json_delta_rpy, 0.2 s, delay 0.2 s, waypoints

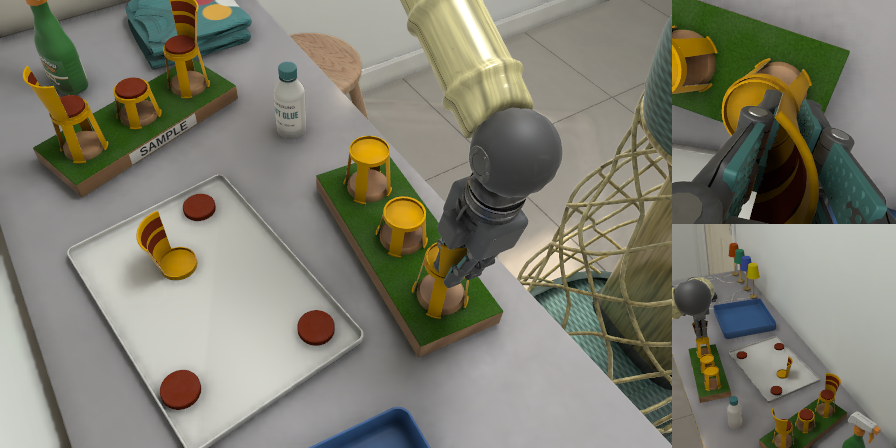R 597 59 139, 0 -16 -99, -2 99 -16, 14. Base. Camera 942 434 797, -27 -58 -77, -91 41 0

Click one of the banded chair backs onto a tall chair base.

{"arm": {"position": {"x": 0.1, "y": -0.4, "z": -11.4}, "rotation": {"roll": 0.2, "pitch": 0.5, "yaw": 0.0}, "grip": 0.11}, "base": {"forward": 0.2, "left": 0.0, "turn_left": 0.0}}
